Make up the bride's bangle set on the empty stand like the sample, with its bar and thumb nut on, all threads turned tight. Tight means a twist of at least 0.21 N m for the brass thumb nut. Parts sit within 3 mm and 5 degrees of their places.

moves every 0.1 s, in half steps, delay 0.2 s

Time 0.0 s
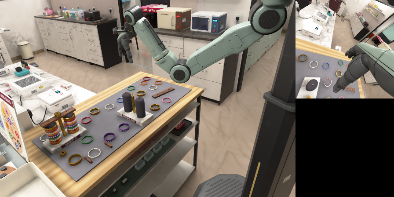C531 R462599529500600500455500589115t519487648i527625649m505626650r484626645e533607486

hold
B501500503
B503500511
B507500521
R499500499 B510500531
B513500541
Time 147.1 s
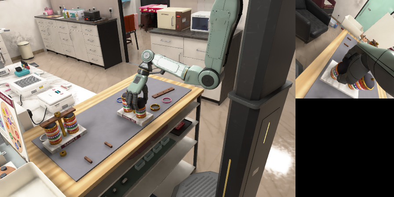C531 R478655489499600500436500424053t520515649i527587650m505588650r484581646e565609470

Rt501500500i500501500r500501500
R500498500t500499500i500501500m500501500
R500494500t500499500i500501500m500501500r500502500
R500488500t500498500i500502500m500502500r500503500
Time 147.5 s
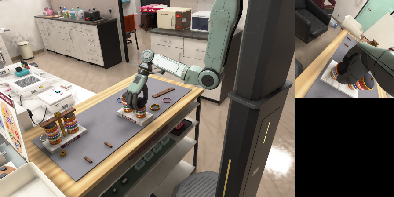C531 R478655489499600500436500424056t520514649i527588650m505589650r484581646e565609470

R500474500t500495500i500506500m500507500r500507500
R500456503t500494500i500512500m500511500r500512500
R502434507500506500500t500492500i500513500m500512500r500514500
R503420514500512500500t500496500r500514500
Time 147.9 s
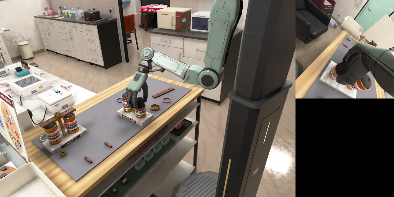C531 R478650489499600500436500423063t520511649i527592650m505594650r484587646e565609470

R511422535499520499500t500499500r500511500
R519430556499524499500t500502500
R525440573499526499500i500501500
R526448583500526500500t500502500
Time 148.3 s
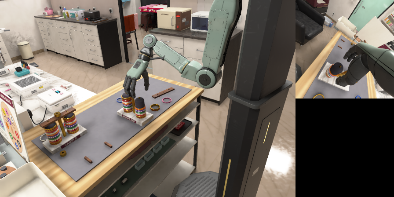C531 R479634495499600500427499431078t520506649i527603650m505604650r484603646e563609472

R526456586500526500500
R528462587500526497500
R529466588500526497500
R528470590501526499500
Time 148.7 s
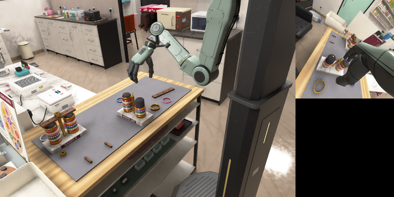C531 R485623513498600500415498447077t520508649i527604650m505604650r484605646e560608478

R526476586501526499500
R525484576501526499500
R517500552501520499500
R508512527501512499500
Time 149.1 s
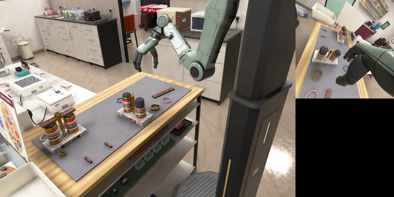C531 R491617531499600500407499465077t520508649i527604650m505604650r484605646e558607486

R502510510
R501504501
hold
hold
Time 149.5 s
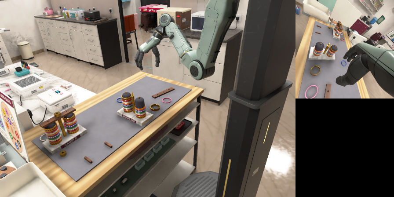C531 R493618537499600500404499472077t520508649i527604650m505604650r484605646e558606488

hold
B500500502
B500500507
B500500514
B500500520
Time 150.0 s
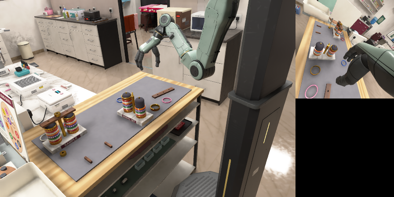C531 R493618537499600500404500472077t520508649i527604650m505604650r484605646e559607488

B500500525
R499500499 B500500530
B500500535
R499500499 B500500539
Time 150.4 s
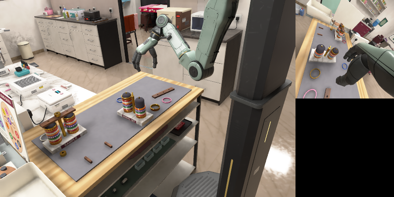C531 R488618532499600500406500466077t520508649i527604650m505604650r484605646e556607487

B500500543
B500500548
B500500552
B500500555
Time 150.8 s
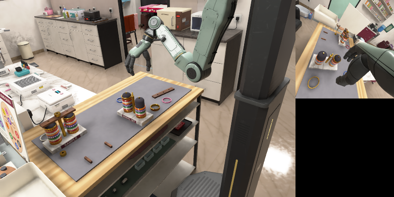C531 R479618520499600500410500455077t520508649i527604650m505604650r484605646e552607483

B500500558
B500500562
B500500564
B500500566
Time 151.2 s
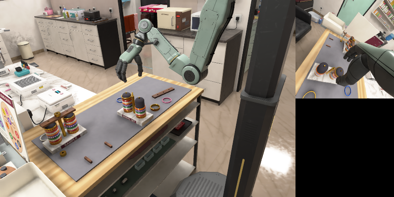C531 R469618501499600500419500441077t520508649i527604650m505604650r484605646e547607477

B500500567
B500500569
B500500569
B500500570
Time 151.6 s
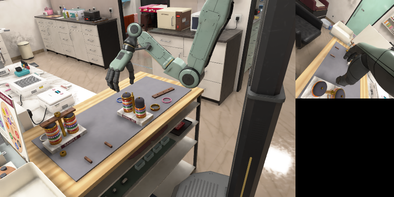C531 R461618477500600500433500426077t520508649i527604650m505604650r484605646e542607470

B500500570
B500500568
R501500499 B500500567
B500500566
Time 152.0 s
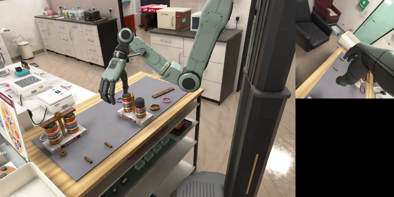C531 R458618450500600500450500413077t520508649i527604650m505604650r484605646e539607460

B500500564
B500500561
B500500559
B500500556
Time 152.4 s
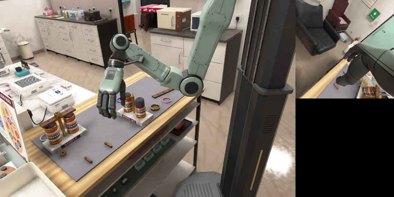C531 R461618425500600500469500405077t520508649i527604650m505604650r484605646e538607451

B500500552
B500500548
R499500501 B500500543
B500500539
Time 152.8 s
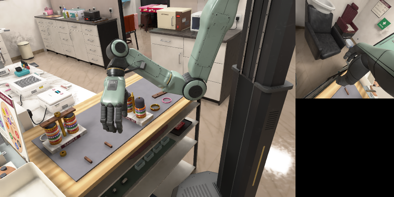C531 R467618404500600500486500401077t520508649i527604650m505604650r484605646e539607443

B500500535
B500500530
B500500524
B500500519
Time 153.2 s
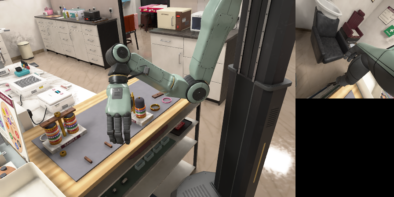C531 R474618390500600500498500400077t520508649i527604650m505604650r484605646e540607438

B500500514
R499500501 B500500509
hold
hold
